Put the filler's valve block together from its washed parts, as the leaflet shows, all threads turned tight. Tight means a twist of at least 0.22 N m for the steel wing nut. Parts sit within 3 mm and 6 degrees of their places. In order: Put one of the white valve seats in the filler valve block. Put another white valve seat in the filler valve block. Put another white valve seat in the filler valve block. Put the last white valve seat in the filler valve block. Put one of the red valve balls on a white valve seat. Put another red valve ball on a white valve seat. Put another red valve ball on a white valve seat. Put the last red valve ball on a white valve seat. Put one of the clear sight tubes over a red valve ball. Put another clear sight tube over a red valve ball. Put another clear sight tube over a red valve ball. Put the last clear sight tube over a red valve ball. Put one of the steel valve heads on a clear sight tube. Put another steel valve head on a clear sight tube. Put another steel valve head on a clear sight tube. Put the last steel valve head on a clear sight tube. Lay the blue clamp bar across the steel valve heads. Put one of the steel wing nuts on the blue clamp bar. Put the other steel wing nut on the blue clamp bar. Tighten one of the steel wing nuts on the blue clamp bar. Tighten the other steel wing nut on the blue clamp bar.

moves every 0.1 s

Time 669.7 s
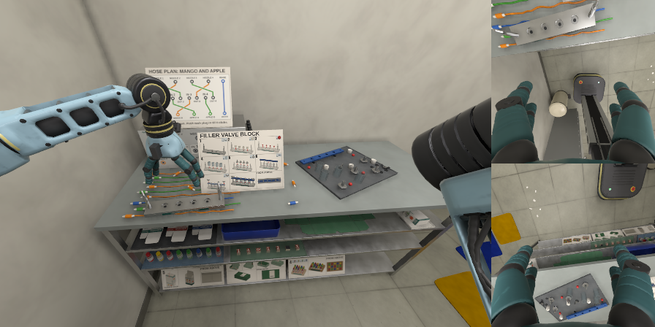C535 R637573315500600500400500507112t519434631i519566631m481566631r481434631e565523289 L453576342500600500600500493112t519566631i519434631m481434631r481566631e400534288 E504536

R500499499 L500499499
E498510
E492532
E486555
E484564
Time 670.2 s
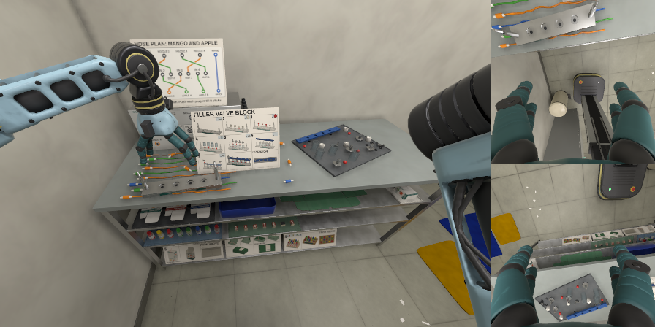C544 R634570322500600500400500504112t519434631i519566631m481566631r481434631e563520293 L449573342500600500600500496112t519566631i519434631m481434631r481566631e398532285 E502544

E487551
hold
hold
hold
hold
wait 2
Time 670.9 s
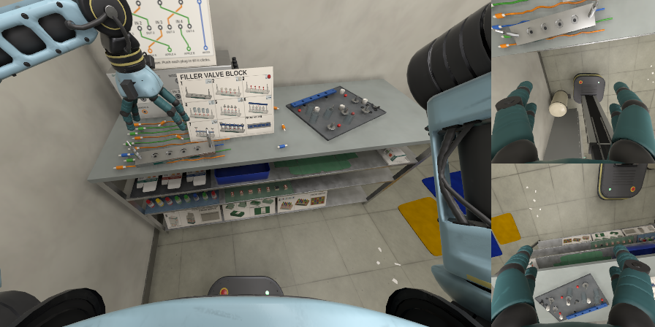C552 R631568328500600500400500500112t519434631i519566631m481566631r481434631e561517297 L445571341500600500600500500112t519566631i519434631m481434631r481566631e397529283 E500552

hold
R500500498
R502502495
R505504490498501499500e501506504 L500500498
R510506485496502498500e501511506
R513507479495503497500e502516508
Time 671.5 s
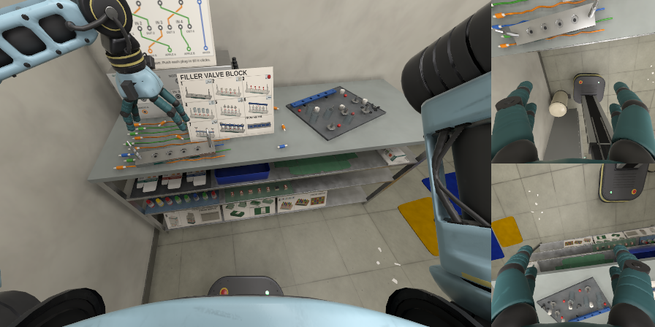C552 R633570325501600497400502501112t519434631i519566631m481566631r481434631e561519298 L445571341500600500600500500112t519566631i519434631m481434631r481566631e397529283 E500552

R516508473494503496500e502520509
R519508468493503494500e502524511
R521506463491503493500e503529512
R522503458490503491500e503532512
R521499455489503489500e503537512
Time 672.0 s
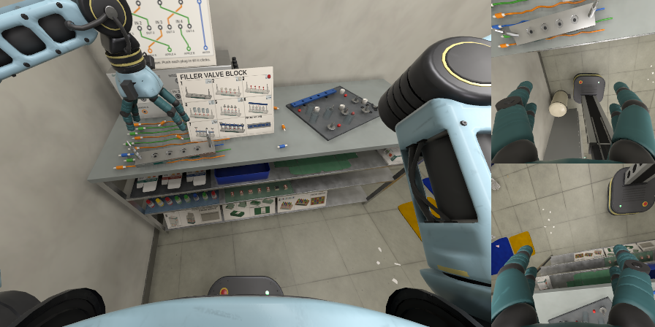C552 R643572309511598484401512505112t519434631i519566631m481566631r481434631e562530302 L445571341500600500600500500112t519566631i519434631m481434631r481566631e396529283 E500552

R520493454488502487500e503543511
R517486455487501485500e501546509
R512479457486498483500e503552507
R507472462485496481500e501555503 Le501500501
R501466470484492479500e501559499
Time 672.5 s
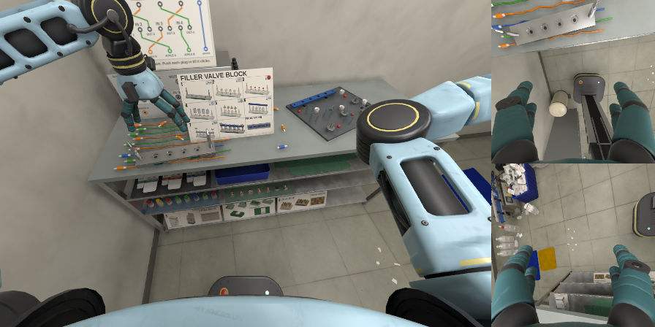C552 R649564289536587466407538499112t519434631i519566631m481566631r481434631e563551306 L445572341500600500600500500112t519566631i519434631m481434631r481566631e396529283 E500552

R494463480482489478500e502563494
R487458491479486475500e504566488
R483455502475487471500e508568481
R482451515471491464500e518568473
R483446530467499452500e534566463
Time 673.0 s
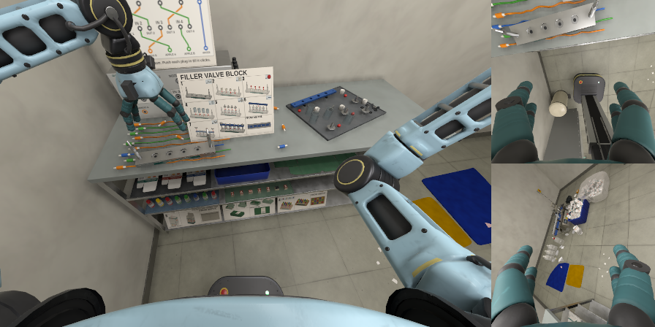C552 R644542289575544451436568464112t519434631i519566631m481566631r481434631e566580300 L445571341500600500600500500112t519566631i519434631m481434631r481566631e397529283 E500552

R483444550466505435500e553560452
R482454572466504420500e567547443
R480479590463494413500e574532435
R482515594455483414500
R492545577445481422500e571504421
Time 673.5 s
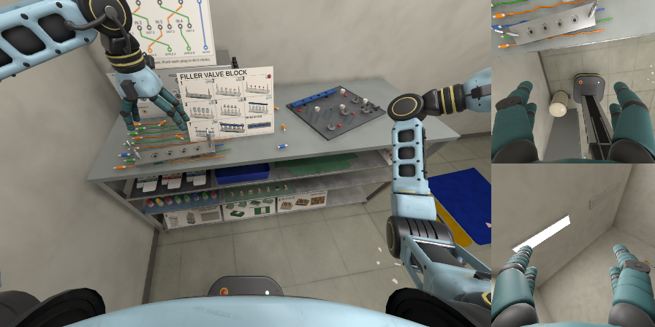C552 R635529324552422466532555422112t519434631i519566631m481566631r481434631e594599275 L445571341500600500600500500112t519566631i519434631m481434631r481566631e397529283 E500552

R505554542442490433500e562492421 L500499498
R512540506447506439500e551482425
R501516487459518439500e541474437
R467500493472518434500e531471459
R413497513486505432500e521472491
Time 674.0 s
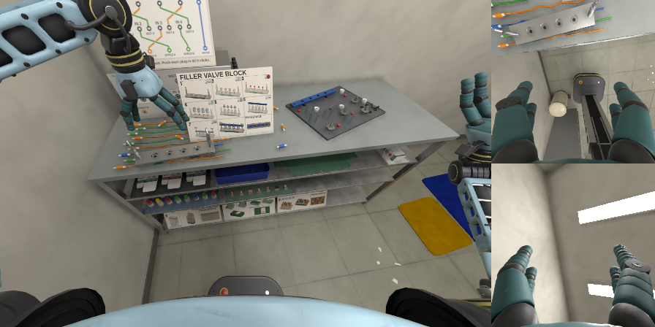C552 R627541331461413531522458412112t519434631i519566631m481566631r481434631e616592245 L445571342500600500600500500112t519566631i519434631m481434631r481566631e396529284 E500552

R369502524497487435500e512476521
R352510519504476442500e506478538
R361517503507472447500e503477542
R379524488509473450500e502474539
R400530477511475450500e502471535
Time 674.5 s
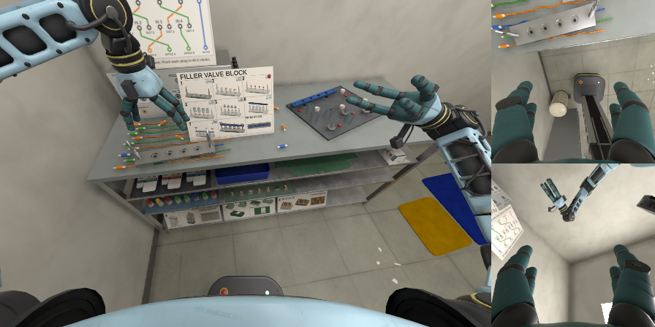C552 R566549333404473500514451414112t519434631i519566631m481566631r481434631e619582257 L445571341500600500600500500112t519566631i519434631m481434631r481566631e397529283 E500552

R420537473512478451500e502468531
R440542474513481451500e501467527
R459545477514484453500e501467522
R476545481515487454500e501467518
R491543484515489457500e501468514
